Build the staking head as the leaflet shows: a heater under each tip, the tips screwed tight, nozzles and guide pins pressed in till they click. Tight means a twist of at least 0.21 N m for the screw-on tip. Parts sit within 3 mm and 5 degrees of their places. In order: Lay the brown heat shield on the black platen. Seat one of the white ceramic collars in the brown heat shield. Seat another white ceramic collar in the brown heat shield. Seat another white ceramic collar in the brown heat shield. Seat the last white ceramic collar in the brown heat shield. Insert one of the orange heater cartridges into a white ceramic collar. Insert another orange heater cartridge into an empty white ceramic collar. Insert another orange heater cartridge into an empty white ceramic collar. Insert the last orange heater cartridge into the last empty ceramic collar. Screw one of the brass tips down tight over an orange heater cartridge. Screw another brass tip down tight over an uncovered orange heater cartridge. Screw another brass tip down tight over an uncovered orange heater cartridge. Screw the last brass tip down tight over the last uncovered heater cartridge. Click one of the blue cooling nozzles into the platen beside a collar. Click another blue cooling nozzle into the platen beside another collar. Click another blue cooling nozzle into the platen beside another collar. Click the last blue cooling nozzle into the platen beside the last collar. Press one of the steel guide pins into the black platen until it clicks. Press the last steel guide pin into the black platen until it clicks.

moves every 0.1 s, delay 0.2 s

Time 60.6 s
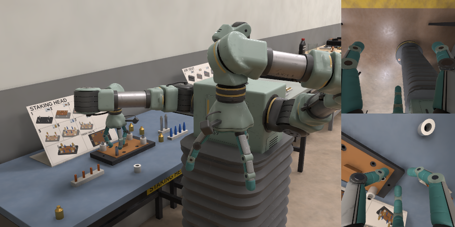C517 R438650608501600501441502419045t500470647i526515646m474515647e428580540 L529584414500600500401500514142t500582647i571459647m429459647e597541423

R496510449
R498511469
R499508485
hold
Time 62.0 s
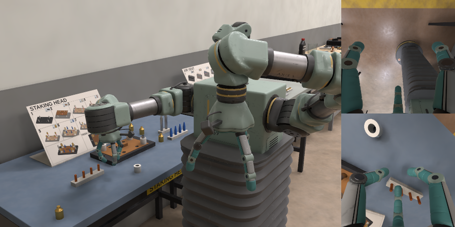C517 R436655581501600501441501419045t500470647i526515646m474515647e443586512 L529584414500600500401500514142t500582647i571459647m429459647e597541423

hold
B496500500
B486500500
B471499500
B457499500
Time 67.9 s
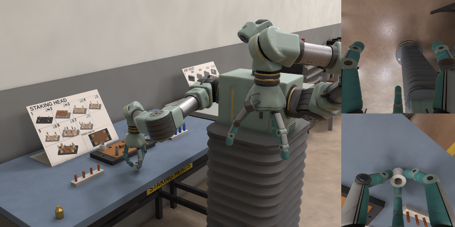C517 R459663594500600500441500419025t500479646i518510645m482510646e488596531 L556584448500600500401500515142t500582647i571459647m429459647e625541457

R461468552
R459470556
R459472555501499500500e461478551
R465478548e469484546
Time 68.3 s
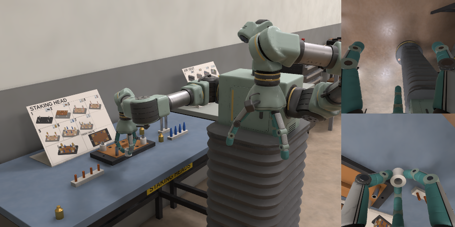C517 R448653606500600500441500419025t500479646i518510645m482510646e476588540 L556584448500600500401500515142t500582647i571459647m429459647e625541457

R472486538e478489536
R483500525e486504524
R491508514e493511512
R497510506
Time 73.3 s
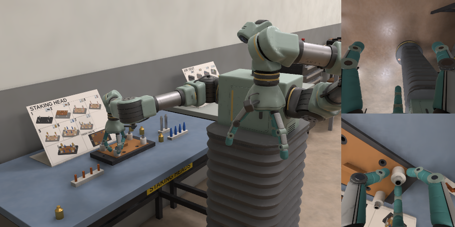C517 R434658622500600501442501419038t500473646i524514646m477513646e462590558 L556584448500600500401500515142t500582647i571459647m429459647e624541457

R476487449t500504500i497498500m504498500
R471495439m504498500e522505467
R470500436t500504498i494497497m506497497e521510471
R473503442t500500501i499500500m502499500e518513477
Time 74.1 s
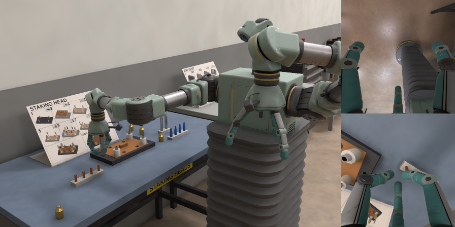C517 R421652593500600500441501419018t500482646i514508645m485508645e472591545 L556584448500600500401500515142t500582647i571459647m429459647e625540456

hold
hold
hold
hold
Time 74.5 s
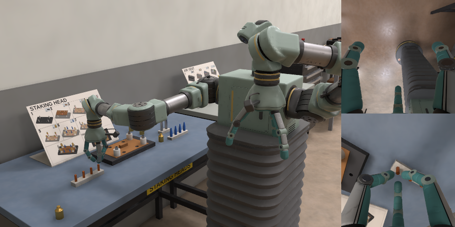C517 R419657588500600500441500419020t500481646i515509646m484509646e473595544 L556584448500600500401500515142t500582647i571459647m429459647e625541457

R501505501
R501512501
R501516502
R501514502
R501509501
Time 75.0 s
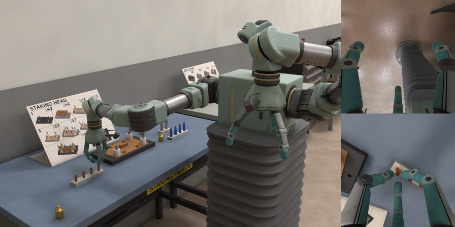C517 R419659588500600500441500419021t500481646i516509646m484509646e474597544 L556584448500600500401500515142t500582647i571459647m429459647e625541457

hold
hold
Rt500504500i498498500m503499500
Ri497498500m504498500
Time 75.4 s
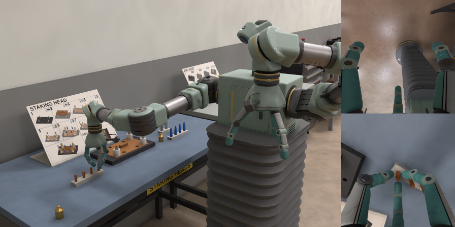C517 R419663588500600500441500419021t500481646i516509646m484509646e474600544 L556584448500600500401500515142t500582647i571459647m429459647e625541457

Rt500505500
Rt500505500i497498500m504498500
Rt500504500i497498500m504498500
Rt500503500i497498500m504498500
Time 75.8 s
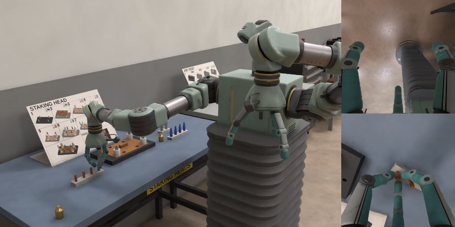C517 R420663588500600500441500419014t500486646i513507646m487508646e474600544 L556584448500600500401500515142t500582647i571459647m429459647e625541457

Rt500501500i499500500m501499500
Rt500505497i494497496m506496496
Rt500510495i488493493m512493492
Rt500512493i485492491m515491490
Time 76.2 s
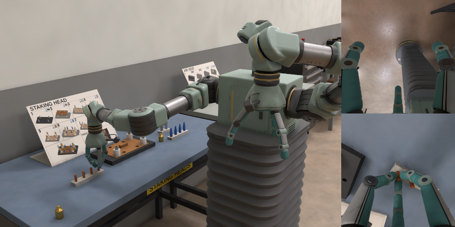C517 R420663588500600500441500419008t500489647i511506646m490506647e474600544 L556584448500600500401500515142t500582647i571459647m429459647e625541457

Rt500511494m514492491
hold
Ri487492492
hold
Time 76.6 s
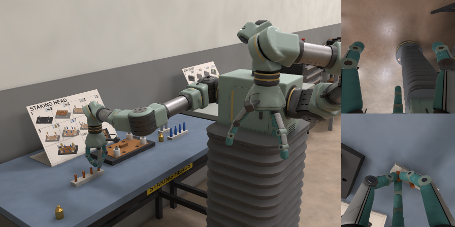C517 R420663588500600500441500419005t500491645i510505645m491505645e474600544 L556584448500600500401500515142t500582647i571459647m429459647e625541457

hold
R501485501
R502471503
R506460512
R513458524
R520461541
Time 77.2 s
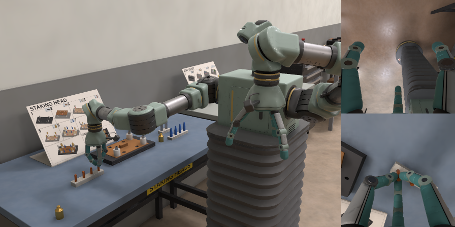C517 R420658588500600500441500419005t500491645i510505645m491505645e473595544 L556584448500600500401500515142t500582647i571459647m429459647e625541457

R527466554
R530471562500500500500
R532475563e482468529
R528480556
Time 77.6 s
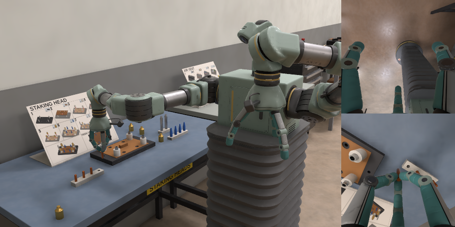C517 R425646602500600500441500419005t500491645i510505645m491505645e468583549 L556584448500600500401500515142t500582647i571459647m429459647e625541457

R524488545
R516500530
R510510517
R505511507
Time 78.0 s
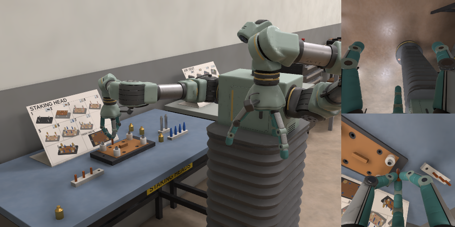C517 R432641618499600499441499419005t500491645i510505645m491505645e464576557 L556584448500600500401500515142t500582647i571459647m429459647e625541457

hold
hold
hold
hold
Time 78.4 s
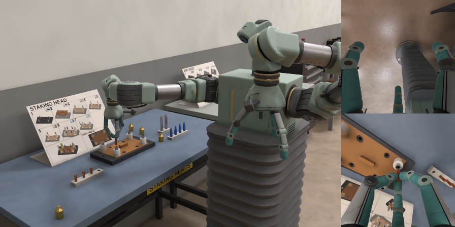C517 R434644623500600500441500419005t500491645i510505645m491505645e462578559 L556584448500600500401500515142t500582647i571459647m429459647e624541457

R501499501
R501499502498500499500
R501500502
R501501502
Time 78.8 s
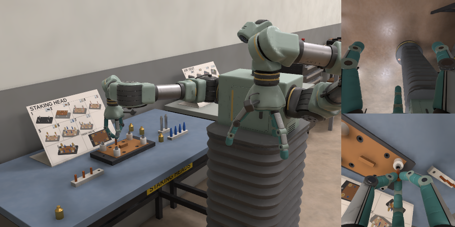C517 R434644623500600500441500419005t500491645i510505645m491505645e462578560 L556584448500600500401500515142t500582647i571459647m429459647e625541457

R502503501499500500500
R502504500m514493492
R502505500
R501505500
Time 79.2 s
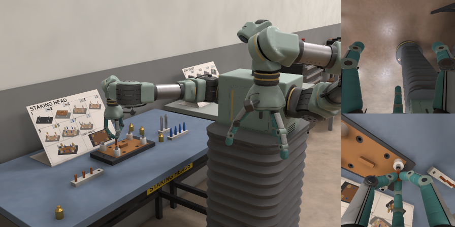C517 R435645623501600498441499419005t500491645i510505645m491505645e461578561 L556584448500600500401500515142t500582647i571459647m429459647e625541457

R501505501
R501505501
R501504501
hold
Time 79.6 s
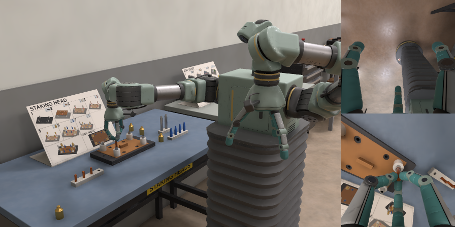C517 R435647623501600498441499419005t500491645i510505645m491505645e461580561 L556584448500600500401500515142t500582647i571459647m429459647e624541457

hold
hold
hold
R502504500
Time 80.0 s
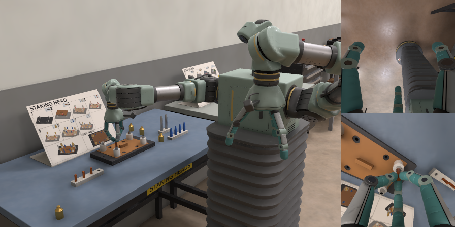C517 R435648623501600498441499419005t500491645i510505645m491505645e461581561 L556584448500600500401500515142t500582647i571459647m429459647e624541457

R502510499
R502514499499500500500
R501514500
R501511500
R501508500t500508496i490494494m511495494
